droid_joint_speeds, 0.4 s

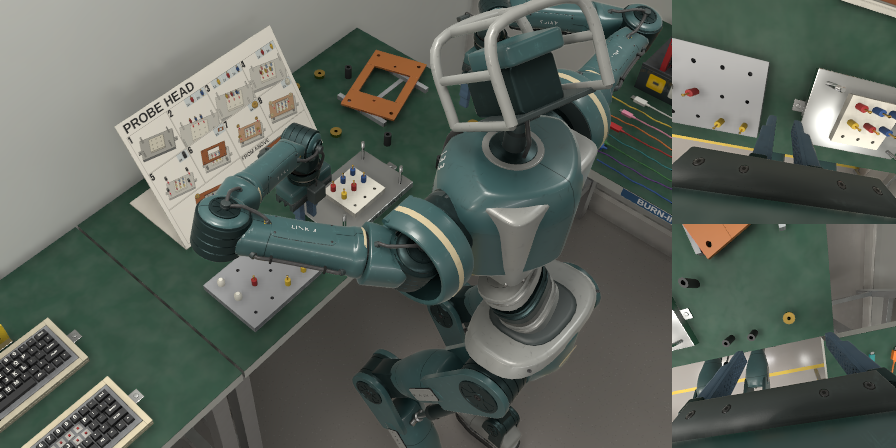R joints 61 88 -50 133 -83 98 -134, 301 -340 140, 1 1 -100, 0 -100 -1, 110. L joints 112 44 -115 123 -82 73 -105, 367 158 91, -1 0 -100, 0 -100 0, 22. Torso joints 328. Base. Camera -385 871 1357, 43 -45 -78, -74 -68 -1

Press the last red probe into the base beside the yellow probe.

[0.01, 0.00, 0.01, 0.00, 0.01, 0.01, 0.00, 0.00, 0.16, 0.77, -0.20, 0.08, -0.11, 0.17, -0.65, 0.80, -0.003, 0.000, 0.000, 0.000]
